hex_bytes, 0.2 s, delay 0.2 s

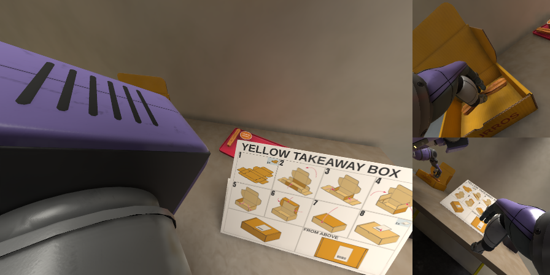R 279 395 -230, -1 79 62, -2 -62 79, 62, tips 15 8 124, 21 85 125, 4 86 125, -12 86 122. L -262 409 448, 7 98 20, -32 21 -93, 10, tips 15 -35 124, 21 -60 125, 4 -61 125, -13 -57 122. Base. Head 59 44. Camera 1293, 0 69 72, 100 0 0

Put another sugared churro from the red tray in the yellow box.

8008008008008008005968008008008008008008008008008008008007F77FA95F7FC7FE7E0FFE800800800800800800800800800800800800800800800800800
